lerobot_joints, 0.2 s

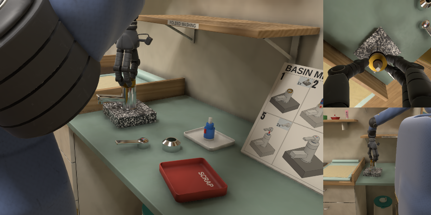R joints 129 -11 -117 95 -52 35 -10, 630 290 155, 0 -1 -100, -88 -47 0, 40, tips 0 -32 176, 15 30 178, -15 31 178. Torso joints 642. Camera -50 -581 439, 66 67 -34, 72 -69 3
{"j1.pos": 128.7, "j2.pos": -10.6, "j3.pos": -117.1, "j4.pos": 95.1, "j5.pos": -52.0, "j6.pos": 34.8, "j7.pos": -9.9, "grip.pos": 26, "thumb_x.pos": 0.0, "thumb_y.pos": -31.8, "thumb_z.pos": 176.1, "index_x.pos": 15.2, "index_y.pos": 30.2, "index_z.pos": 178.0, "middle_x.pos": -15.2, "middle_y.pos": 30.8, "middle_z.pos": 177.6, "t1.pos": 641.7}

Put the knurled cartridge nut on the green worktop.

{"j1.pos": 131.7, "j2.pos": -12.1, "j3.pos": -120.4, "j4.pos": 95.6, "j5.pos": -46.3, "j6.pos": 36.7, "j7.pos": -33.7, "grip.pos": 17, "thumb_x.pos": 0.0, "thumb_y.pos": -6.0, "thumb_z.pos": 166.3, "index_x.pos": 15.2, "index_y.pos": 10.7, "index_z.pos": 172.1, "middle_x.pos": -15.2, "middle_y.pos": 11.3, "middle_z.pos": 171.9, "t1.pos": 642.3}
